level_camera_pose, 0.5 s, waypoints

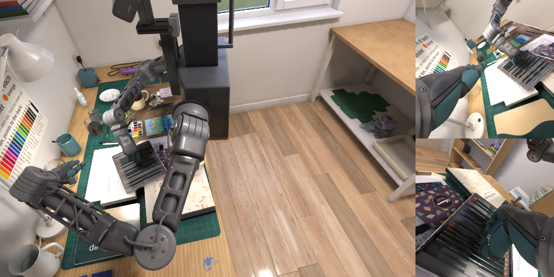R -381 866 661, -1 100 -1, 51 0 -86, 6, tips 17 32 106, 18 62 108, 6 43 74, -10 40 66. L -490 687 404, 1 100 0, 34 0 -94, 30, tips 56 -104 74, 27 -143 97, 4 -154 102, -18 -145 98. Base. Camera 1678, -3 75 67, 100 5 0
R405717415499600499551500414006t500500500i500500500m500500500r500500500 L378672351501600500534500406030t500500500i500500500m500500500r500500500 B500500500

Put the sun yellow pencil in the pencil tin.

R410714462498600503543503410006t501500501m500501500 Lm500500499
